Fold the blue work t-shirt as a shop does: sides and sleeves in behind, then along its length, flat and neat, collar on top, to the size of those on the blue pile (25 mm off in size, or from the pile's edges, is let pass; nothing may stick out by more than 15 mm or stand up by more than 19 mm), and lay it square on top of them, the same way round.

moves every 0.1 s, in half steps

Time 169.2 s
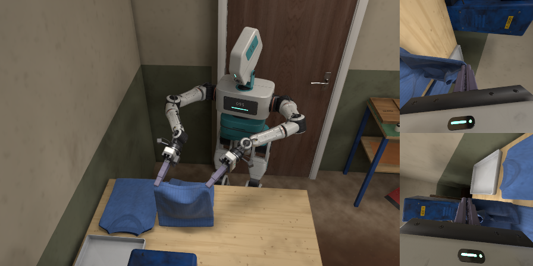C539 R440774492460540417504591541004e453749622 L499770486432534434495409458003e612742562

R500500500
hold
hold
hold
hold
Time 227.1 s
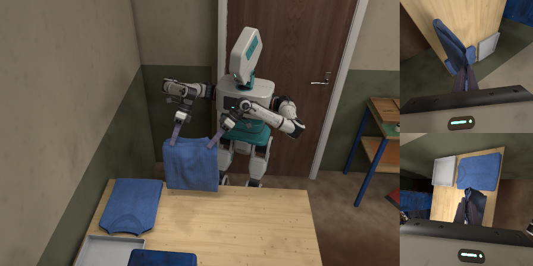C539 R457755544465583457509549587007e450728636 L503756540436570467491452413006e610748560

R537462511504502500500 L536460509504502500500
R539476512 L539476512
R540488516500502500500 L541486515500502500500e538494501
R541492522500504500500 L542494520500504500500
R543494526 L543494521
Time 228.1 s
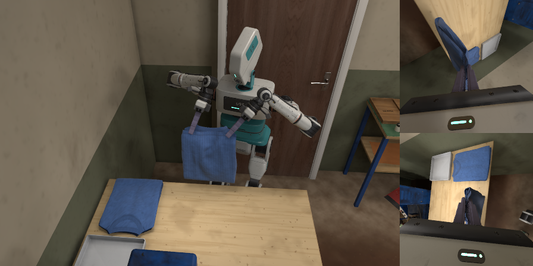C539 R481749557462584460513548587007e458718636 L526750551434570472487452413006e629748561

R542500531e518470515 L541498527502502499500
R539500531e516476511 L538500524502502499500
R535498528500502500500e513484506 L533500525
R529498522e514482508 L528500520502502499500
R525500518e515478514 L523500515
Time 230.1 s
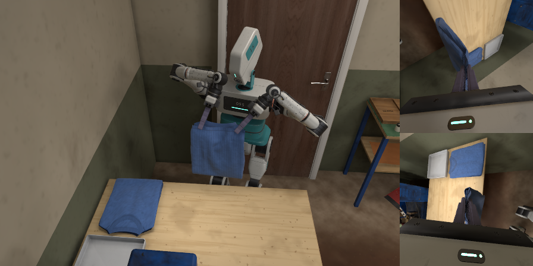C539 R492749565462584461515547587007e463709641 L537750558434570473485453413006e639749564

hold
hold
hold
hold
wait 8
R500498500 L500496500
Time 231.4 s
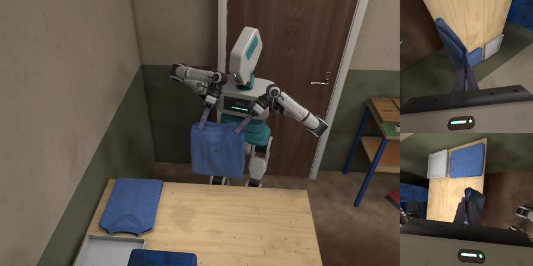C539 R492749565462584461515547587007e463709641 L537750558434570473485453413006e639749564

R500486500e500486500 L500486500e501484502
R501470502e500470500 L501470502e503470501
R501462502e500462500 L501464502e502464499
R500470500e500468500 L501470502e500470500
R499486498e500482500 L500484500e500484500
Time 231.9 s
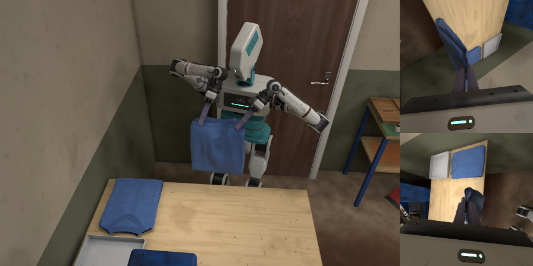C539 R492742565462584461515547587007e463702641 L537743558434570473485453413006e639742564

Le500496500
hold
hold
R501498502
L500500500
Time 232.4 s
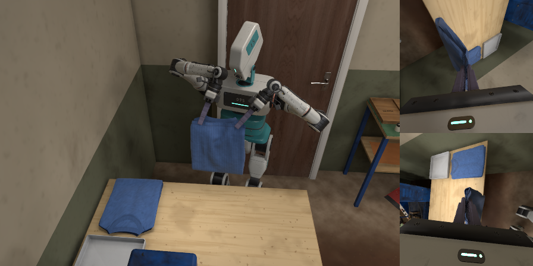C539 R492742565462584461515547587007e463702641 L537743558434570473485453413006e639741564

hold
hold
hold
B501500494
B501500485
B500500474
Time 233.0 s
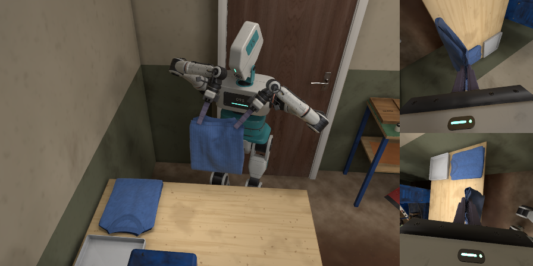C539 R490742567461584462516547587007e463702643 L534743558434570474484453413006e637741562

R498500501 L498500501500502500500 B500500463
B500500453
R497500502 L498500501 B500500445
R497500502500502500500 B500500438
L498498501 B500500431
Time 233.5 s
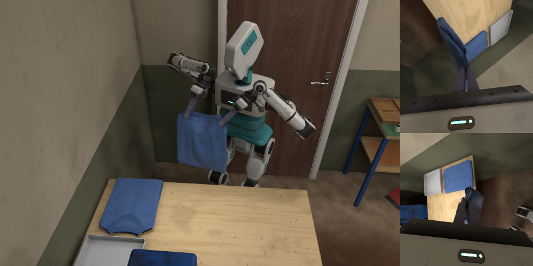C539 R471742582455584470533547582007e459702662 L514743566430570488467453418006e616742550

L498498501 B500500427
B500500424
B500500423
B500500423
B500500424
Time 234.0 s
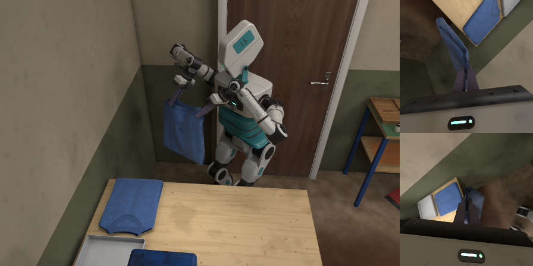C539 R450742613448584484555547569007e462702693 L486743585430570508445453431006e579741540

B500500427
B500500433
B500500439
R502498499 L502500499 B500500446
B500500455
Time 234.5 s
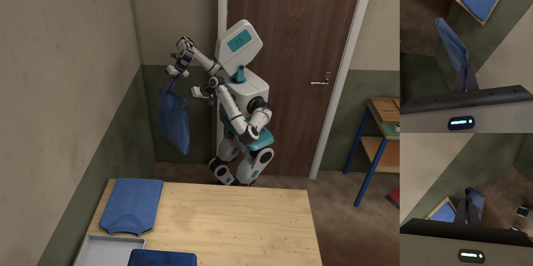C539 R440742643446584498570547553007e471702717 L467743606434570526430453447006e546741541

B500500465
B500500475
R501500497 L501500497 B500500486
L502500496 B502500495
R501500497 B510500500
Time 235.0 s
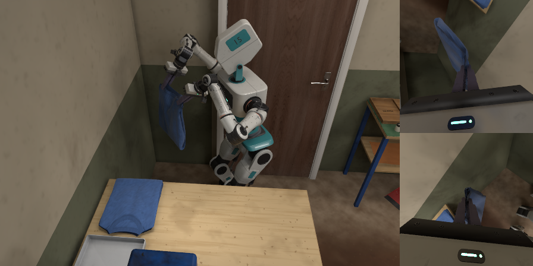C539 R438742653445584502574547547007e475702724 L463743614436570531425453453006e536742542

B523500501
B536500500
B547500500
B555500500
B560500500
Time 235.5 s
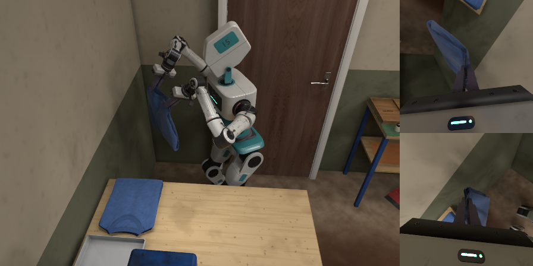C539 R419742645445584502574547547007e456702716 L444743606436570531426453452006e517742535

B561500500
B559500500
B554500500
B546500500
B535500500
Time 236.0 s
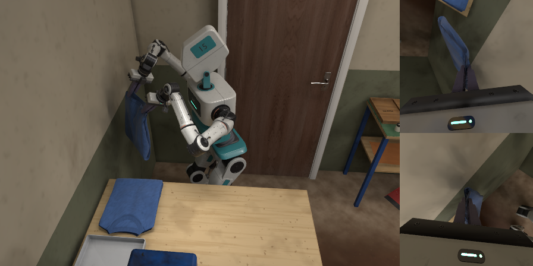C539 R390742633446584502575547547007e427702705 L414743595436570531425453453006e488742523

B522500500
B509500500
L504496502498500501500 B501500505
B499500513
B499500524
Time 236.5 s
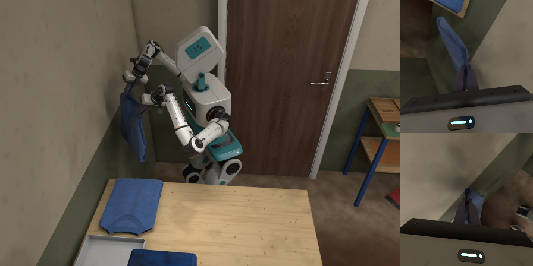C539 R385742629445584501574547549007e420702701 L410743592435571529426453452006e485741521

R498500497 L500500496 B500500534
L502500496 B501500543
R502498499500498500500 B501500551
R502500499 B500500559
B500500565
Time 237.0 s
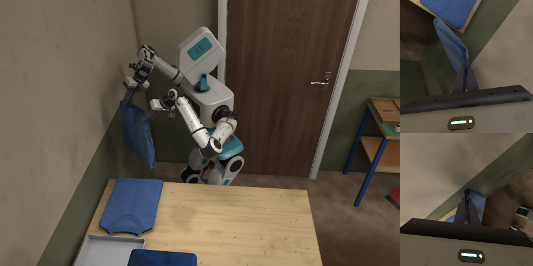C539 R390742607446584491564547561007e412702685 L422743575431571518436453439006e507741518

B500500570
L502500499 B500500574
R499500498 B500500577
L502498499500498500500 B500500579
B500500579
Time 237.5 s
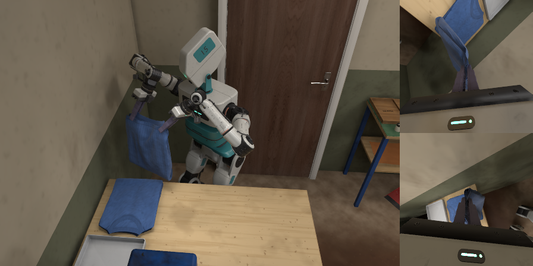C539 R407742575451584477544547577007e406702656 L446743552429570497456453424006e545741523

B500500577
B500500574
L499500503 B500500570
B500500565
B500500559
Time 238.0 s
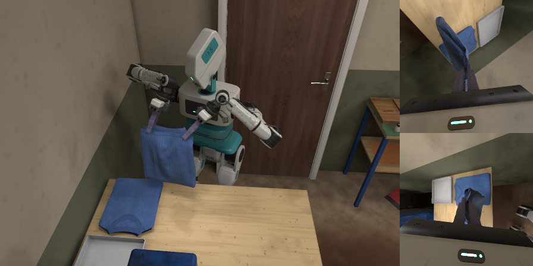C539 R431742549459584464521547586007e408702627 L475743539433570478479453414006e578741537

B500500551
R499498503 B500500542
B500500533
R498500501 L497500499 B500500523
B500500513
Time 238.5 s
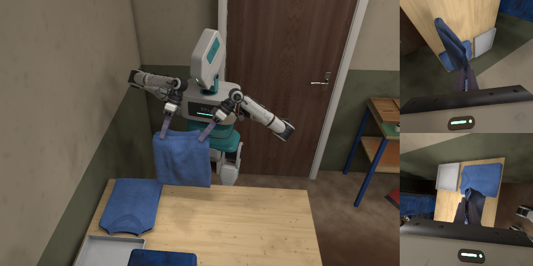C539 R447742539465584458508547588007e412702612 L492743535437570468492453412006e593741549

R496500500 L497500499
hold
hold
hold
R503500501
